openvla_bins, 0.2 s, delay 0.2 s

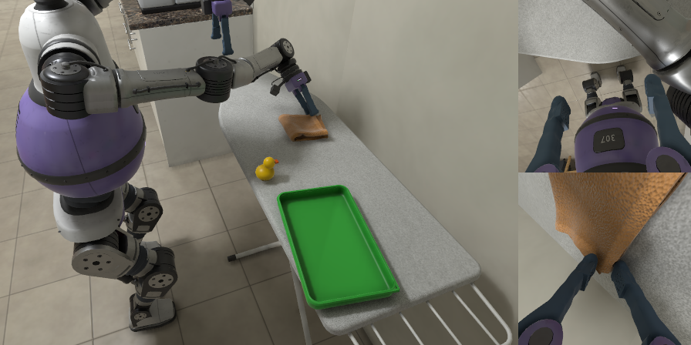R 168 -196 1182, 49 86 11, -18 -3 98, 21. L -105 -368 1039, 0 74 68, 36 63 -69, 100. Camera 1563, 0 -74 -68

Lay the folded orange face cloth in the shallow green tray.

128 128 128 128 128 128 1 128 128 128 128 128 128 255
